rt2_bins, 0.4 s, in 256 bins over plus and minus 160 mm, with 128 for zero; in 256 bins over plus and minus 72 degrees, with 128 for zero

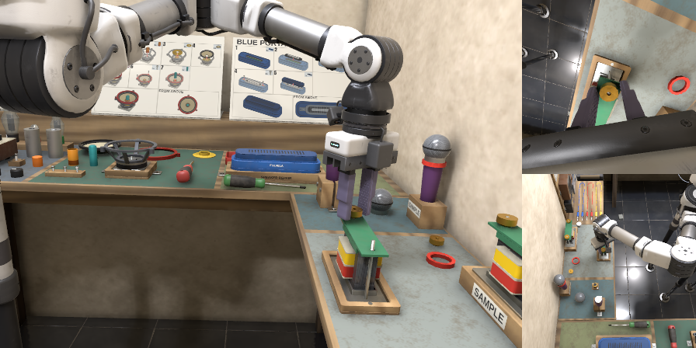R 661 -42 98, 0 0 -100, 97 25 0, 33. Base. Camera 316 -563 329, 32 90 -29, 94 -32 5

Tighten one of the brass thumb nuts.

0 128 128 128 128 128 128 255 128 128 128
